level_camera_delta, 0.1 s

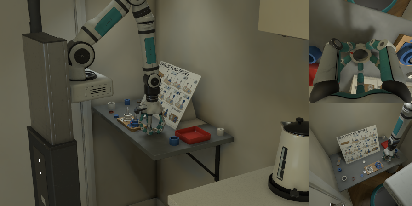R -15 760 1917, 0 100 0, 23 0 97, 53, tips 0 -34 146, 33 -11 146, 21 27 146, -20 28 146, -32 -11 147. Base. Camera 792, 0 31 95, 100 1 0

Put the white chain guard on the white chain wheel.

R499457503500502500485t500507498i488504496m492490496r507490496l513505495 B500500500
